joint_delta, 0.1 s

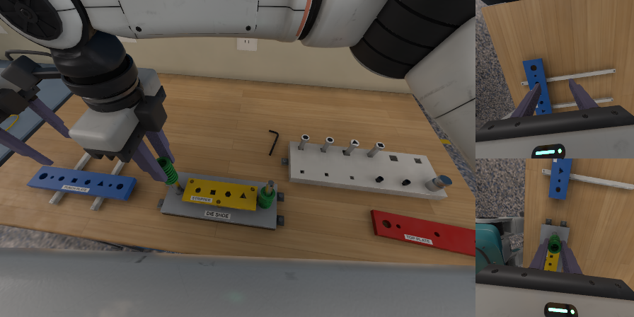R joints 104 -14 -87 82 104 -91 13, 321 155 141, 0 0 -100, 99 -11 0, 31. L joints 125 81 -123 102 -85 90 -76, 401 461 88, 0 0 -100, 99 -10 0, 73. Torso joints 341. Camera 141 3 448, 56 2 -83, 4 -100 0

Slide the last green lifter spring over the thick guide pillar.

R471502474516475525507469
